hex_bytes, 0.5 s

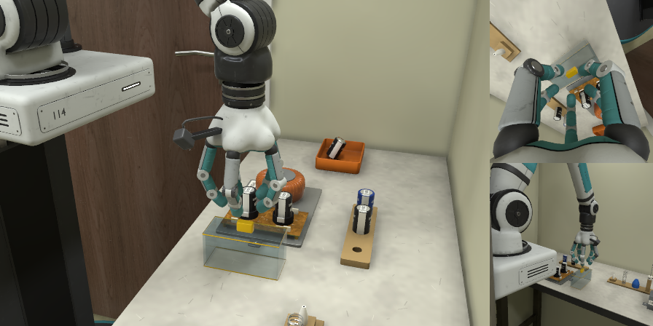R -1 351 653, 0 100 0, 30 0 95, 48, tips 0 -32 146, 30 -10 147, 19 26 146, -19 25 146, -30 -9 147. Base. Camera 473, 0 41 91, 100 0 0

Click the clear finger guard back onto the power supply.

7FA8339E580480B801C9D80085B8087918288017C37B08018347C3808860824801800800800
